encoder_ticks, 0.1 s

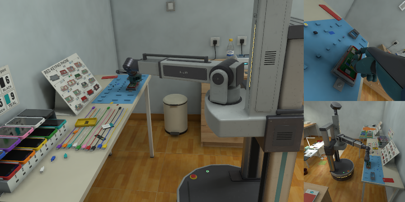R joints 33 87 136 -38 -70 70, 570 -459 797, 0 -7 -100, -8 -99 7, 0, tips 33 78 95, 29 116 113, 5 29 74, -8 26 69, -19 29 65. Torso joints 517. Base. Camera 289 1173 1405, 9 -91 -40, -99 -7 -7
2422,3041,136,1616,1254,2842,0,33,78,95,29,116,113,5,29,74,-8,26,69,-19,29,65,517,0,0,2048

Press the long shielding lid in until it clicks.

2426,3033,140,1630,1253,2835,0,33,78,94,29,110,115,5,29,74,-9,26,69,-18,29,65,516,0,0,2048
